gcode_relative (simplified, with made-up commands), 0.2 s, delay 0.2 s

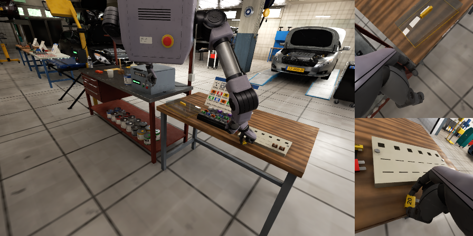R 173 -516 11, 14 7 -99, 28 -96 -2, 11, tips 13 28 124, 22 65 125, 5 43 69, -11 40 61, -27 38 55. L 598 259 217, -46 34 -82, -51 65 56, 24, tips 15 -20 124, 23 -73 125, 5 -44 74, -11 -40 66, -27 -38 59. Base. Camera -784 -200 631, 88 12 -46, 16 -99 4

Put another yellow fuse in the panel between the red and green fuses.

T1 G91 G1 X15.0 Y-11.5 Z18.6 A0.6 B0.5 C3.4 S0.2
T1 M100 (thumb) 0.9 -6.1 2.1
T1 M100 (index) 1.0 6.1 2.0
T1 M100 (middle) 0.0 0.0 -1.9
T1 M100 (ring) 0.0 1.0 -0.9
T1 M100 (little) 0.0 1.0 -0.6
T2 G91 G1 X0.0 Y0.0 Z0.0 A0.0 B0.0 C0.0 S23.6
